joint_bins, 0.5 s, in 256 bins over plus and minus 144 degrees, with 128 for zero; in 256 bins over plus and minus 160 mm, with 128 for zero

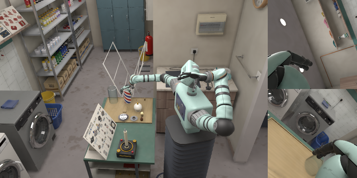R joints -3 69 6 87 74 -68 41, 403 -606 1085, 0 1 -100, 91 -41 -1, 81, tips 13 -12 102, 18 89 104, 3 92 104. L joints 159 93 -53 126 138 -133 53, 154 255 1711, 81 54 -21, -58 69 -44, 81, tips 13 10 103, 18 -89 104, 3 -90 105. Torso joints 447. Base. Camera 548 1127 2340, -11 -81 -57, -98 17 -6

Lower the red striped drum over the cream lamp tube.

136 127 128 104 132 133 112 255 128 128 128 128 128 128 128 128 128 128 128 128 128 128 128 128 255 128 128 128 128 128 128 128 128 128 128 128 128 128
